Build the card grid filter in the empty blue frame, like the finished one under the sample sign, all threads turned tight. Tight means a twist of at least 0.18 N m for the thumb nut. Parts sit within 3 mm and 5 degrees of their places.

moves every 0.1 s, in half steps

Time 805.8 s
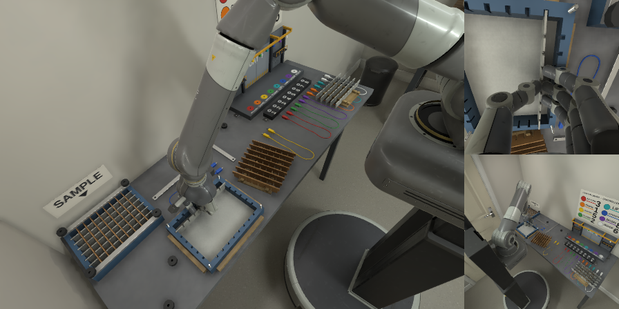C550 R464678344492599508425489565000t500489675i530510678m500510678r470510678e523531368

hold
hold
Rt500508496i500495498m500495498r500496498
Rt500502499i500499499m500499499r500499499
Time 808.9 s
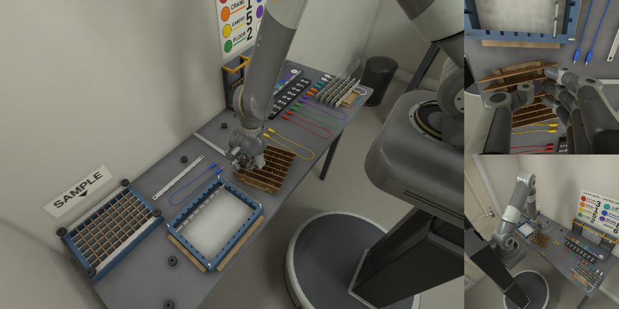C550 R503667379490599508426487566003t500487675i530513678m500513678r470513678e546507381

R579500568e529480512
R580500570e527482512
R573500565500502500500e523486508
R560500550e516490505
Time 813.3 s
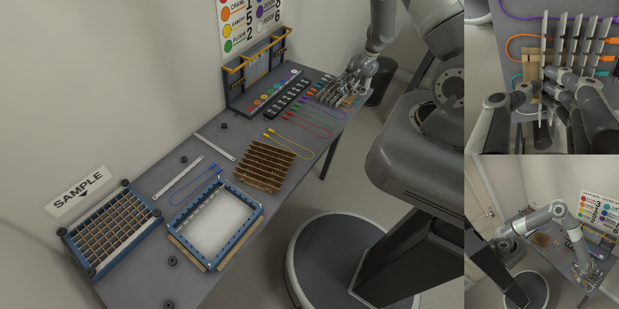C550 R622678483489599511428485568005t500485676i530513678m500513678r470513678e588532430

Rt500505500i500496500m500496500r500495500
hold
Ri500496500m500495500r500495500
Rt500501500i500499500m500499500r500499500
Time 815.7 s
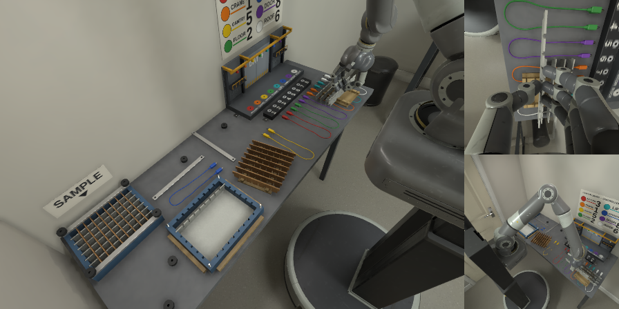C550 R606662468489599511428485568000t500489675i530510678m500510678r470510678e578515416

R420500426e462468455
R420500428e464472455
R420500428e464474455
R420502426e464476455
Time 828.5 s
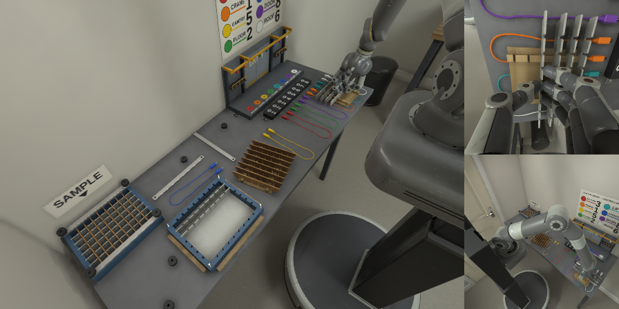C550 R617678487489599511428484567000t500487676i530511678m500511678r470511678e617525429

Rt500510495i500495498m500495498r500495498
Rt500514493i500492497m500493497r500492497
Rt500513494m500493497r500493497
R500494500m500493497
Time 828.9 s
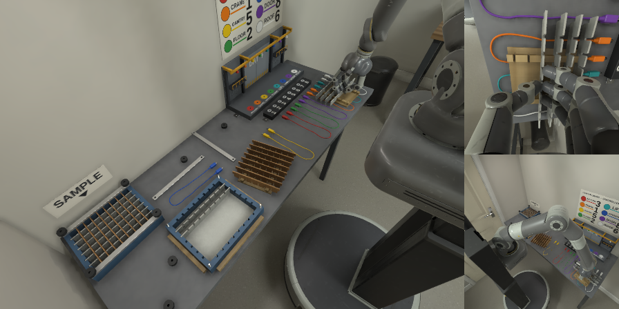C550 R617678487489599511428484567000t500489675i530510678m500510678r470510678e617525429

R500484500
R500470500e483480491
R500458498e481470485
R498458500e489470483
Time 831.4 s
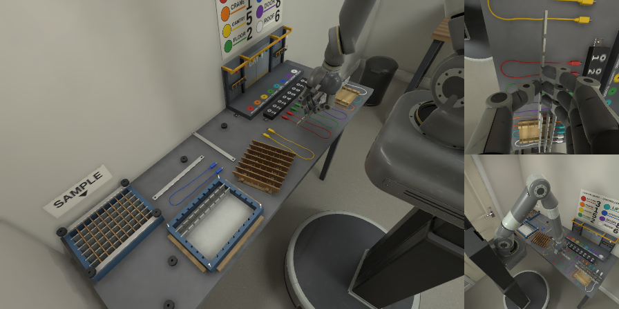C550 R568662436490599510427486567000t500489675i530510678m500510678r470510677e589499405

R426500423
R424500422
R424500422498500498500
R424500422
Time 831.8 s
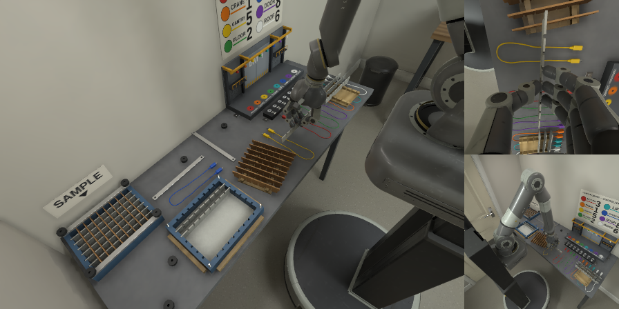C550 R551662419490599509427487567000t500489675i530510678m500510678r470510677e575497397

R424500424
R428500425500498500500
R430500425
R430500427
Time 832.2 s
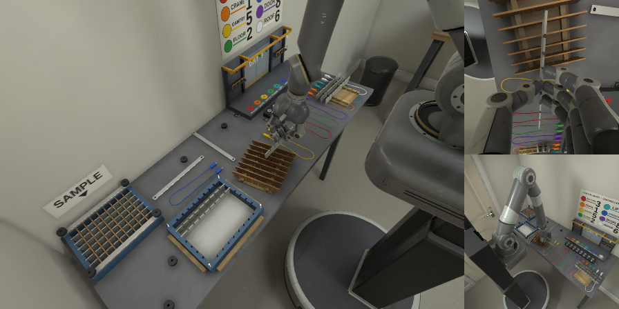C550 R535662401491599509426487566000t500489675i530510678m500510678r470510677e560497383

R433500433
R433500433
R432500431498498500500e451508410
R430500427e457510409
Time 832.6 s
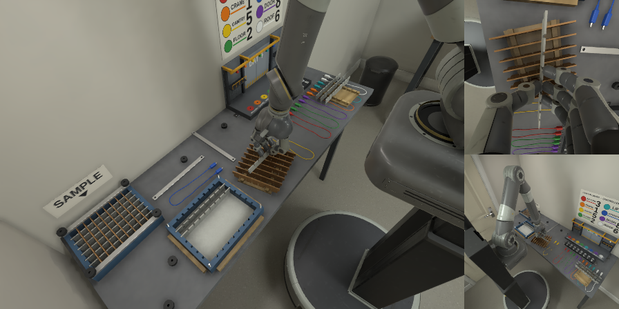C550 R520662386491599508426488566000t500489675i530510678m500510678r470510677e548498365

R426500425e465512412
R426500423e469514410
R426500423500500498500e473518406
R424500422e479522405
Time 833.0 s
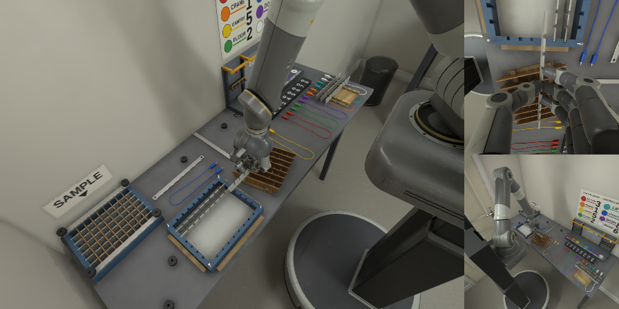C550 R503662369492599507426489566000t500489675i530510678m500510678r470510677e541502344

R426500423e483524409
R426498423e487526415
R426500423500498502500e490530423
R424500424
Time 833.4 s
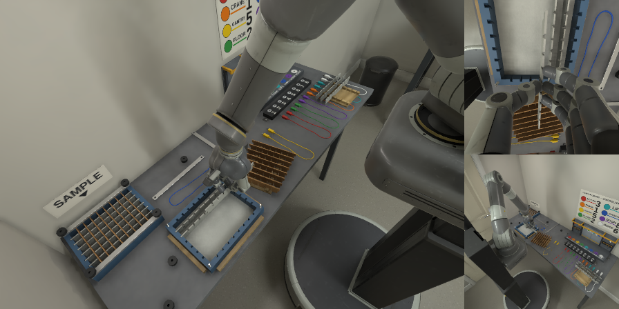C550 R486662351491599507425489566000t500489675i530510678m500510678r470510677e538508324

R424500424500498500500
R432508431
R450526448
R469536468
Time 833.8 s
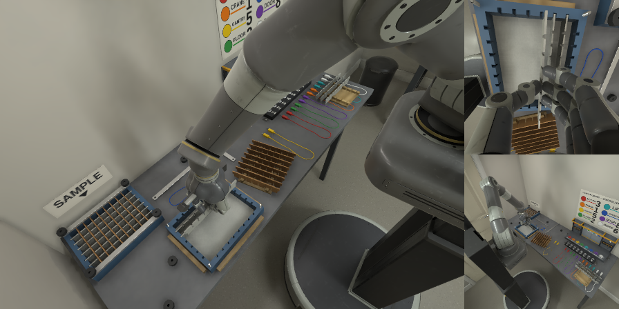C550 R473666337492599508425489565000t500489675i530510678m500510678r470510677e535517311

R487532487498500502500
R498522498
R502510502
hold
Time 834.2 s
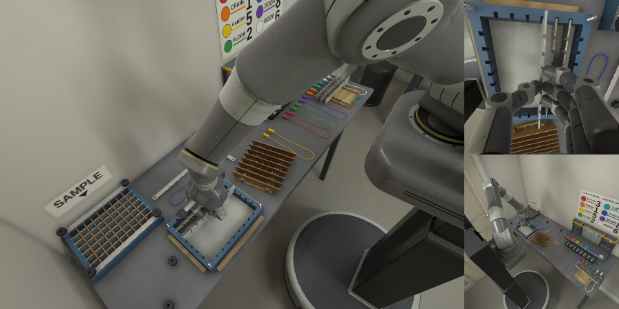C550 R472670337492599507425489565000t500489675i530510678m500510678r470510677e532521311

hold
Rt500512495i500492497m500492497
hold
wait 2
R502506502
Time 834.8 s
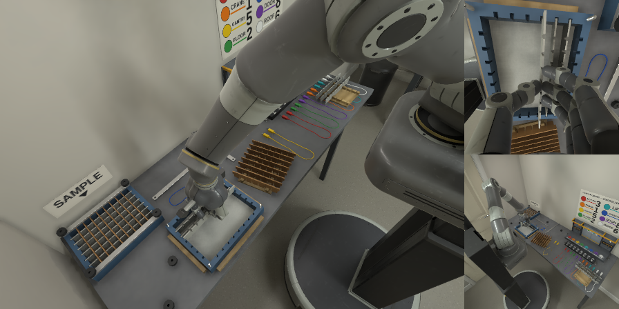C550 R472670337491599507425489565000t500488675i530509678m500510678r470510677e532521312

R502512502
R500518500
R500520498
R502520500
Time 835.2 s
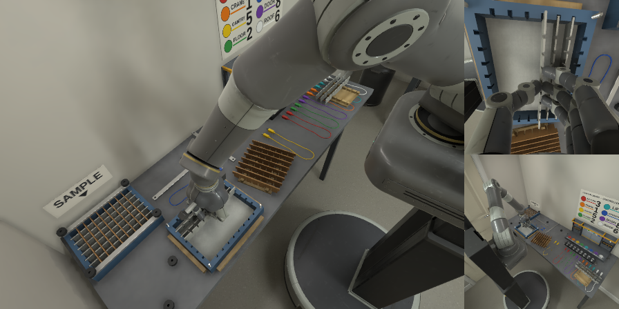C550 R472674337491599507425489565000t500488675i530510678m500510678r470510677e530524312

R502518500
R500516500
R500514502
R500508502
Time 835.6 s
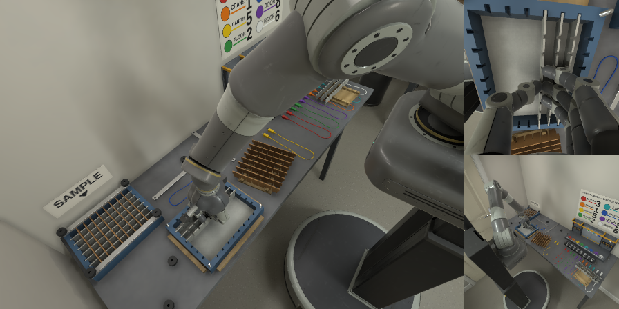C550 R472678337491599507425489565000t500488675i530510678m500510678r470510677e528526313

hold
hold
R500502500500500498500t500506497i500496498m500496498r500497499
Rt500499500i500499500m500499500r500499500
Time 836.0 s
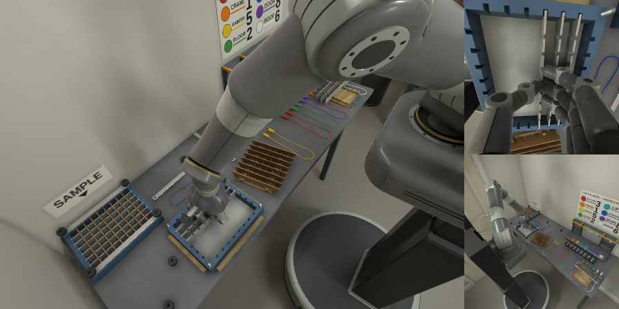C550 R472678337492599507425490565000t500488675i530509678m500509678r470510677e528526312

Rt500498500i500502500m500502500r500502500
Rt500498500i500503500m500503500r500503500
Rt500497500i500505500m500505500r500505500
Rt500497499i500505500m500505500r500505500
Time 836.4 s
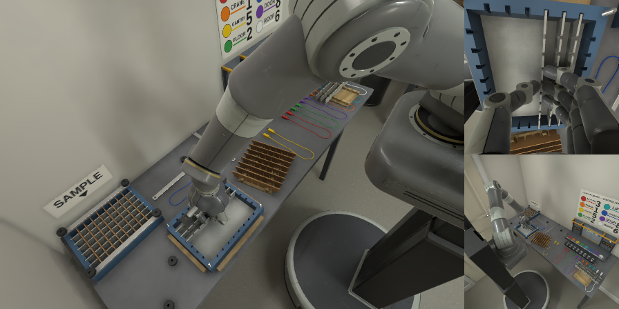C550 R472678336492599507425490565003t500485676i530511677m500511677r470511677e528527312

Rt500497500i500505501m500505501r500505501
Ri500505501m500505501r500505501
Ri500505501m500505501r500505501
Ri500506501m500506501r500505501
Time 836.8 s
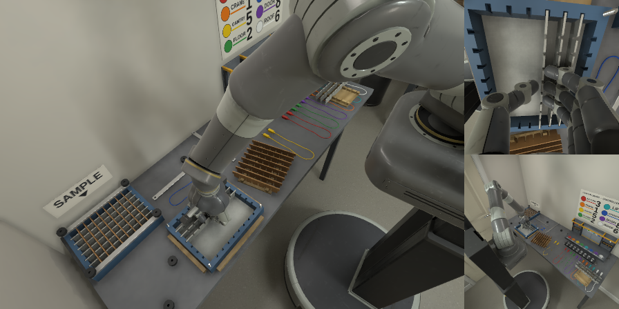C550 R473678336492599507425490565007t500483675i530513677m500513677r470514676e528527312

Rr500505502
Ri500506502m500505502r500505502
Rm500505502r500505502
R496498504i500504502m500504502r500504502
R496486504t500504499i500501501m500501501r500501501
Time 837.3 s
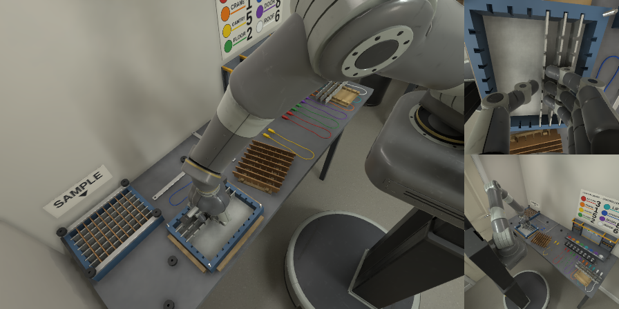C550 R473677336492599507425490565009t500483676i530516678m500516678r470515678e529526312

R499470508t500509497i500498499m500498499r500497499
R511452515t500514495i500493498m500493498r500493498
R526446530t500512495i500493498m500493498r500493498
R550464554t500495502i500503501m500503501r500503501
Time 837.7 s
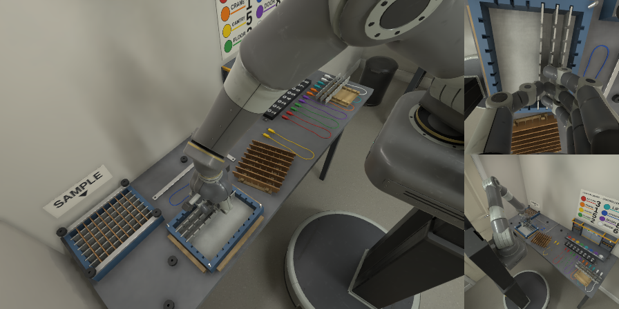C550 R477667342492599507425489565000t500493672i530510676m500513677r470510676e533518314

R568488575500502500500i500503502m500501502r500503502
R574498581i500503502m500501501
R574498581
R574500581502500500500t500498501
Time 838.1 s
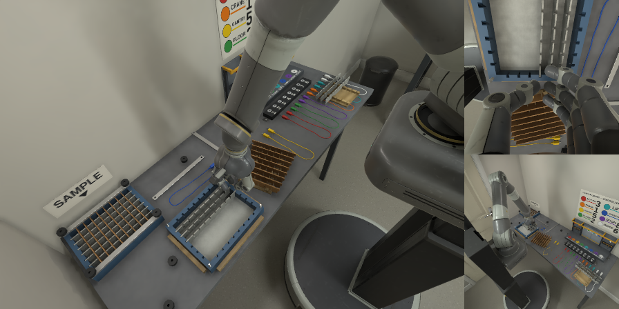C550 R493667360491599507426489566005t500485675i530514678m500514678r470514678e535509331

R575500582
R575500582
R574500581
R574500581500502500500
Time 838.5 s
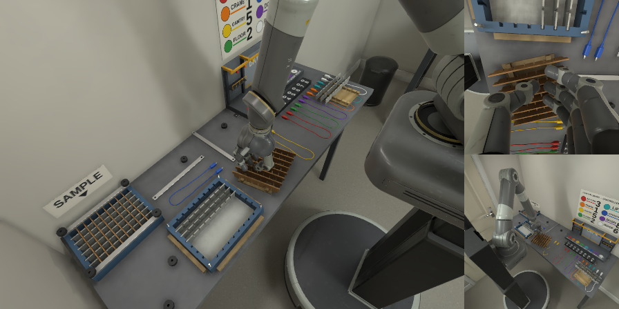C550 R510667378491599508426488566006t500485676i530514678m500514678r470514678e539504352

R574500581
R572498579
R572500577
R572500577
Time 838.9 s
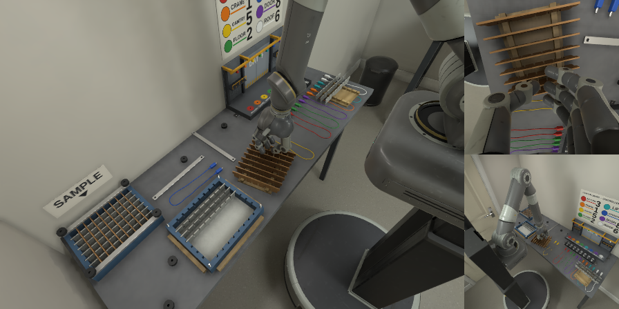C550 R526667396491599508426488566006t500485676i530514678m500514678r470514678e548502374

R570500577
R572500579500502502500
R574500581
R574498581502500500500
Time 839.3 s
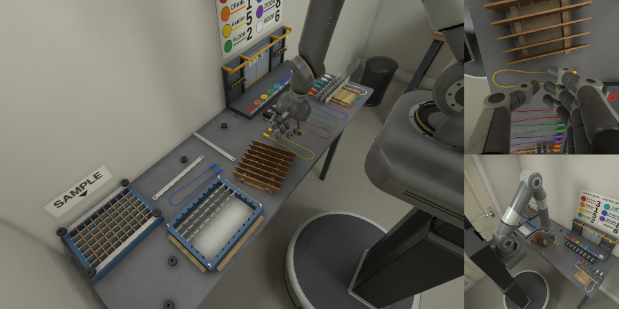C550 R542667414490599508427487567006t500485676i530514678m500514678r470514678e563501392

R574498581
R572500581
R574500581500502500500
R576500580
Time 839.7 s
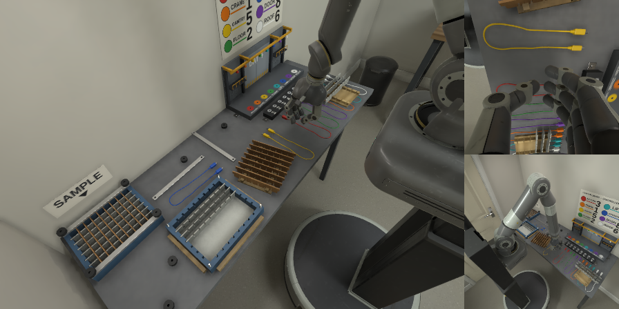C550 R559666432490599509427487567006t500485676i530514678m500514678r470514678e578502404

R574500581
R572500581
R574500581502502502500e560512529
R574498581e558512526
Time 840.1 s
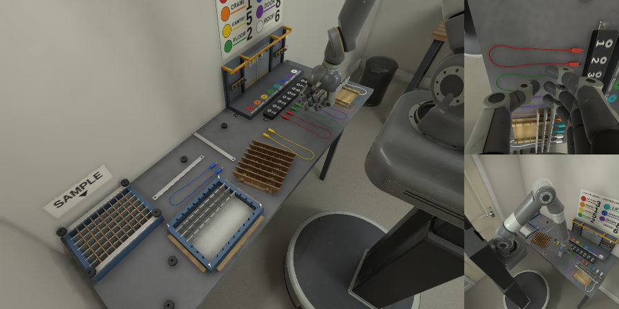C550 R576666450490599510428486568006t500485676i530514678m500514678r470514678e593504412

R574498581e558516526
R572500579
R572500581
R574500581
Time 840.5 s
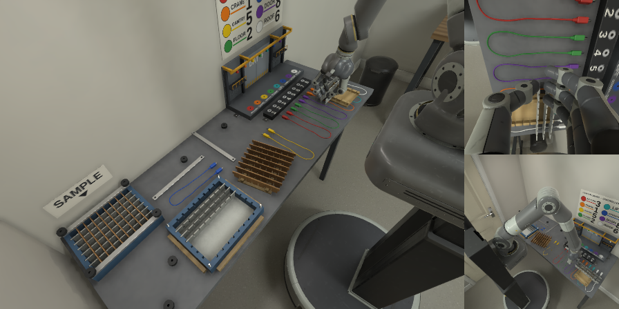C550 R592666468490599509427486567006t500485676i530514678m500514678r470514678e606509418

R574500581
R574500581
R572500579502502500500
R561508567
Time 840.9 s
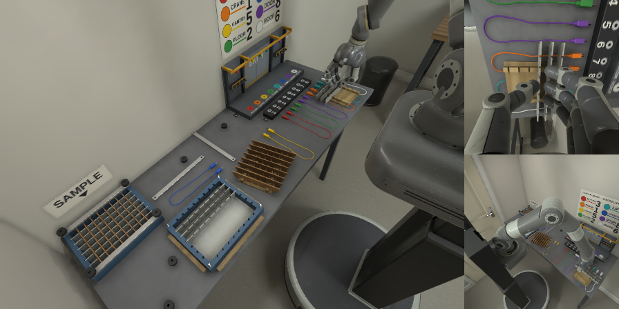C550 R608666486490599510428486568006t500485676i530514678m500514678r470514678e616516423

R548518552
R526526528502500502500
R507526508
R500514500
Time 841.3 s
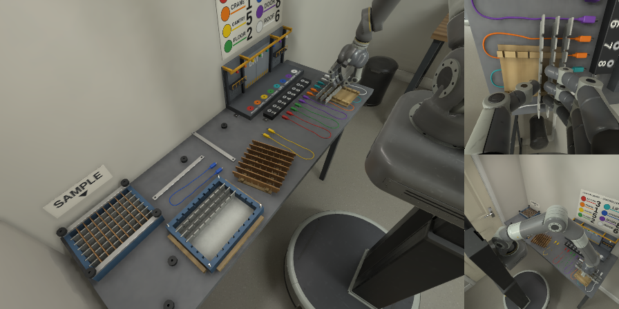C550 R613672491488599510428485568006t500485676i530514678m500514678r470514678e621523427

hold
hold
R500500498
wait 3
R500500498
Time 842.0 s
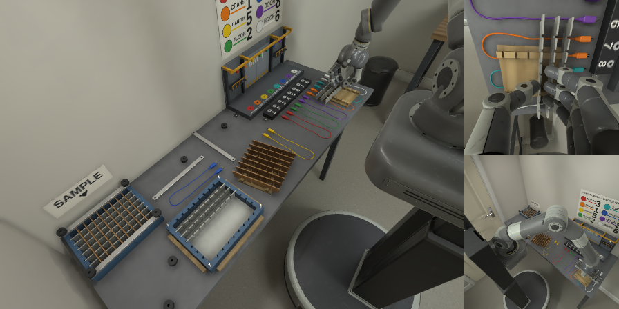C550 R613672491489599511428484568006t500485676i530514678m500514678r470514678e621523427

hold
hold
hold
R498508500
R498516502
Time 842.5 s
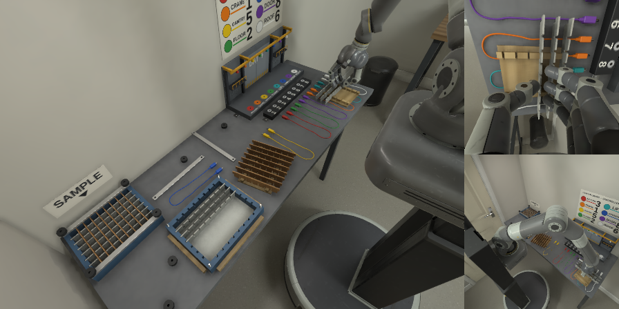C550 R613673491489599511428484568006t500485676i530514678m500514678r470514678e621523427

R498520502
R500522500
R500520498
R500514500
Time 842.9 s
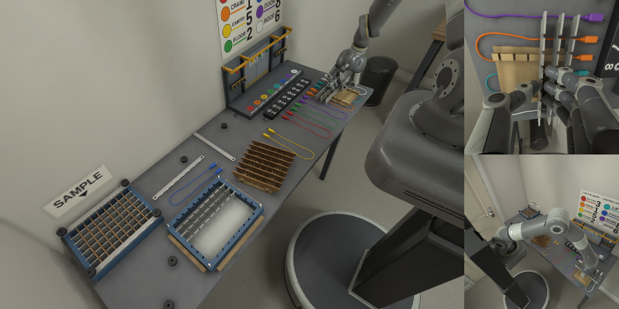C550 R613677491489599511428485568006t500485676i530514678m500514678r470514678e621527429

hold
R500504500
R498504500500500498500
R498502500
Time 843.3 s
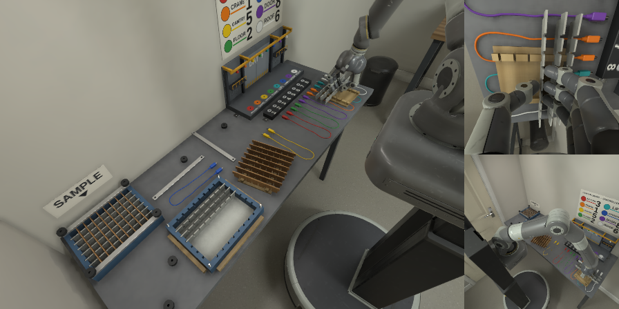C550 R613678491489599511428485568005t500485676i530513678m500513678r470513678e621527429

hold
Rt500502500i500498500m500499501r500498500
Rt500504500i500496500m500496500r500495500
Rt500504500i500495500
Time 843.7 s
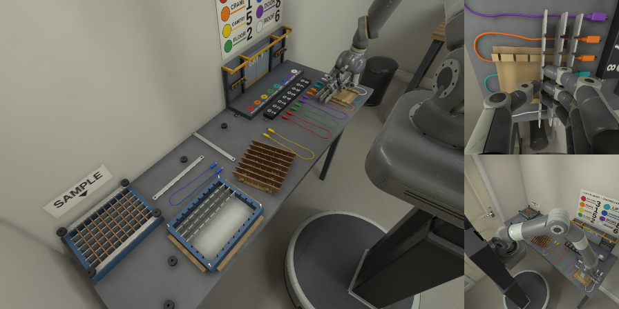C550 R613678492489599511428485568001t500487676i530511678m500511678r470511678e621527429

Rt500504500i500495500m500495500r500498500
Rt500502499i500499499m500499499r500499499
Rt500507497i500497498m500497498r500496498
Rt500512494i500494497m500495497r500493497
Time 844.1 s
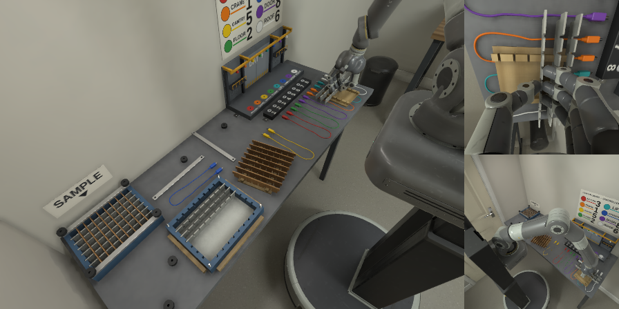C550 R613678491489599511428485568000t500488676i530510678m500510678r470510678e621527429

Rt500513494i500493497m500493497r500492497
Rt500513494i500493497r500492497
R500492500
R500480500
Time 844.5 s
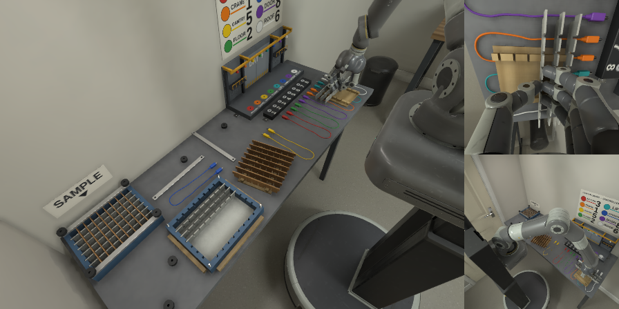C550 R613677492489599511428485568000t500489675i530510678m500510677r470510678e621527429

R500466500
R500456498
R500458500
R500470500
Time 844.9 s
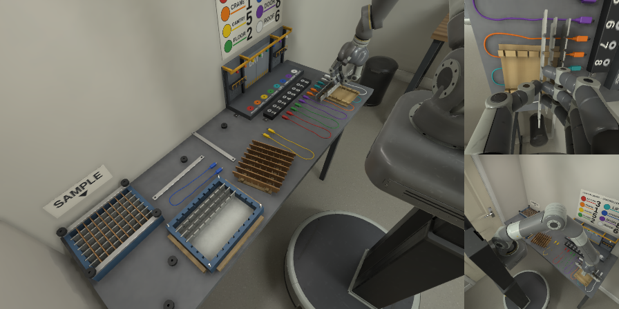C550 R613668491489599511428485568000t500489675i530510678m500510677r470510678e620521426

R500486500
R500494500
hold
hold
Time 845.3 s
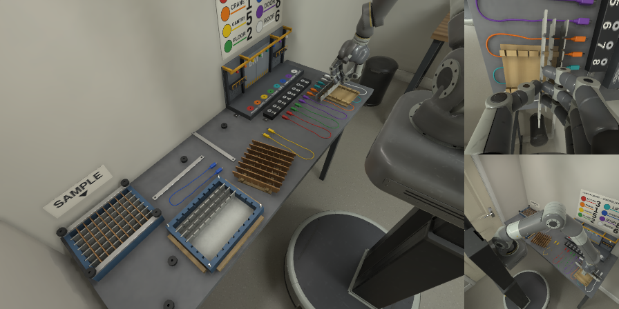C550 R613667491489599511428485568000t500489675i530510678m500510677r470510678e620519425

R500488500
R496478496
R476476474
R456480449
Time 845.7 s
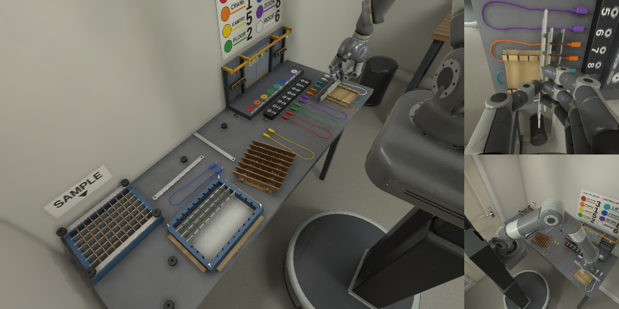C550 R609663487489599511428485568000t500489675i530510678m500510677r470510678e618516422

R441488432
R432496421
R430500419498498498500
R430500419
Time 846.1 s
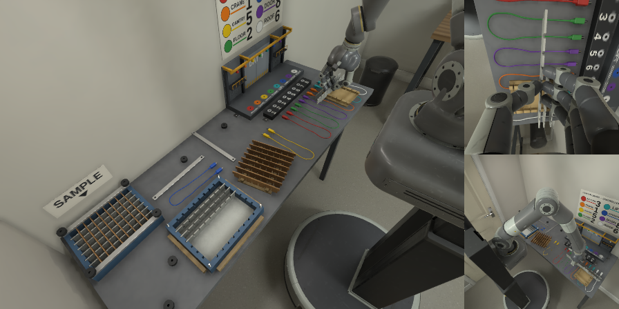C550 R594662470490599510427486567000t500489675i530510678m500510677r470510678e610507417

R430502419
R429502417
R429500417498498500500
R430500419
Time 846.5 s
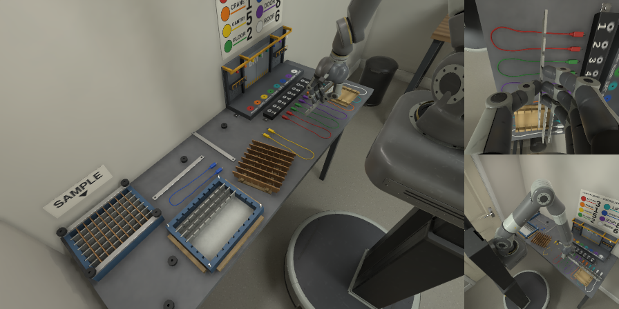C550 R579662451490599510427486567000t500489675i530510678m500510677r470510678e599502411

R430500419
R429500417
R430500419498500500500
R430500419
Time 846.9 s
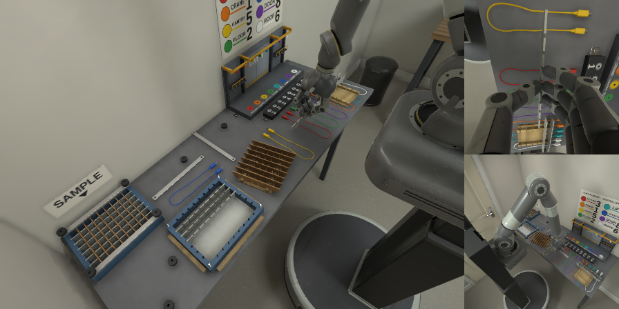C550 R563662433490599509427486567000t500489675i530510678m500510677r470510678e586499404

R428500419498498498500
R430500419
R429500417
R429500417
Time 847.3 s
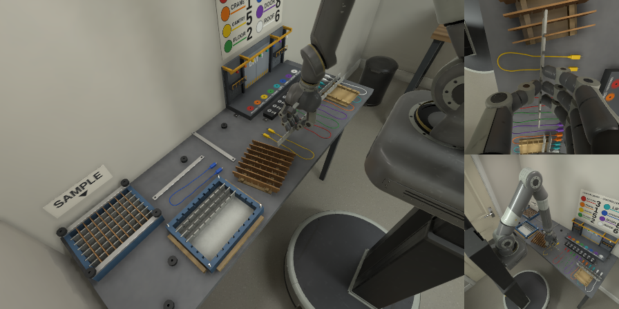C550 R547662414491599509426488567000t500489675i530510678m500510677r470510678e570497394

R430500419
R430500419
R432500421
R434500423
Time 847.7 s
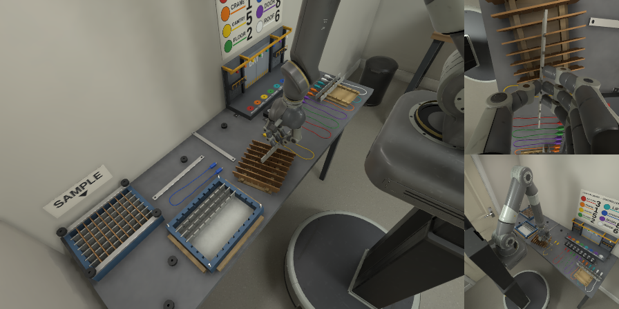C550 R531662396491599508427488567000t500489675i530510678m500510677r470510678e556497379

R432500421498498500500
R430500419
R430500419500500498500
R430500419
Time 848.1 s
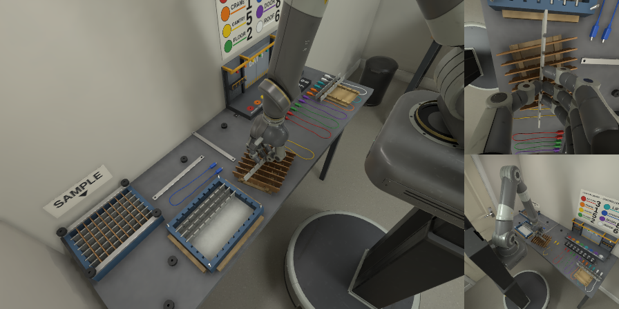C550 R516662378492599508426489566000t500489675i530510678m500510677r470510678e546499359

R427500415500498500500
R429500417e479516409
R430500419e483520413
R430500419e487522415
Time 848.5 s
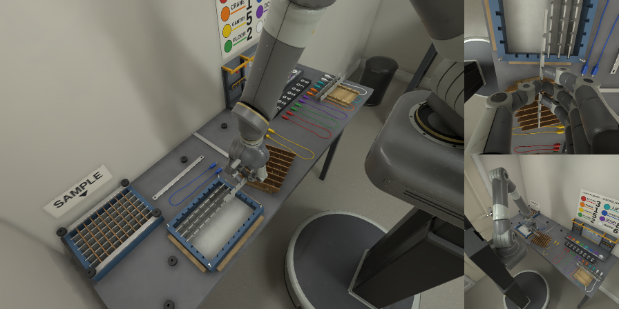C550 R500662360492599508426489566000t500489675i530510678m500510677r470510678e540503337

R431500417
R430498419500498500500
R430500419
R432502421498500500500
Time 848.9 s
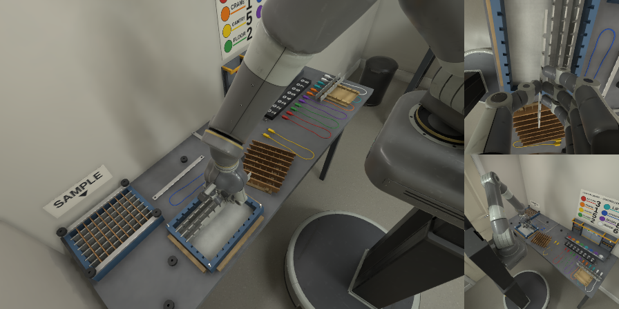C550 R484663341493599507425490565000t500489675i530510678m500510677r470510678e538509319

R445516436498500500500
R461532457
R480536477
R493530492
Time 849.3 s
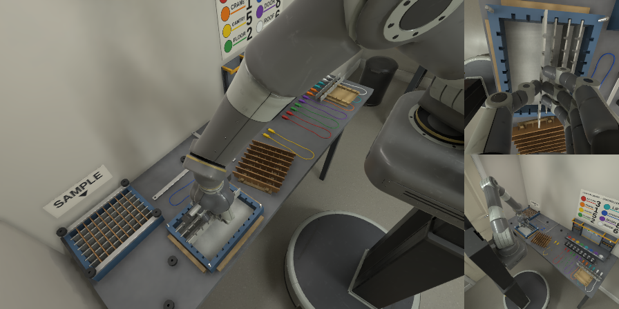C550 R477669332493600507425490565000t500489675i530510678m500510677r470510678e535517311

R500516500
R502504502
hold
hold
hold
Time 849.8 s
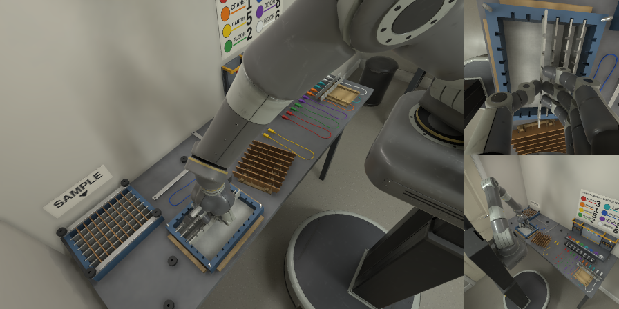C550 R477670333492599507425490565000t500489675i530510678m500510677r470510678e533519312

hold
R500506502
R500514502
R500518502
R500518500
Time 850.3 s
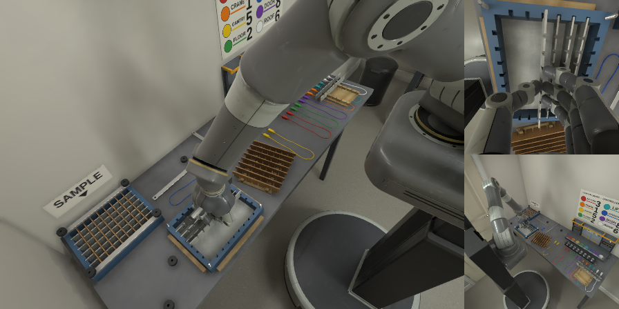C550 R477673333493599507425490566000t500489675i530510678m500510677r470510678e532520312

R500518500
R500518500
R500518500
R500514500
